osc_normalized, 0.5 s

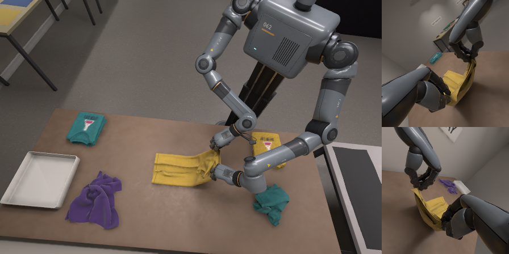R 482 67 221, 7 -4 -100, 89 -45 8, 0, tips 16 46 120, 24 53 123, 6 58 125, -13 51 121. L 589 155 222, 2 -9 -100, -23 97 -10, 0, tips 18 -44 122, 24 -58 125, 6 -56 124, -13 -50 121. Base. Camera 891 160 1085, -41 -28 -87, -67 74 7

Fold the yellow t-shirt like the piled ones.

[0.040, -0.082, 0.437, -0.072, -0.021, -0.011, 1.00, 0.000, 0.000, 0.000, 0.000, 0.000, 0.000, 0.000, 0.000, 0.000, 0.000, 0.000, 0.000, 0.070, -0.084, 0.446, -0.040, -0.069, 0.001, 1.00, 0.000, 0.000, 0.000, 0.000, 0.000, 0.000, 0.000, 0.000, 0.000, 0.000, 0.000, 0.000, 0.000, 0.000, 0.000]
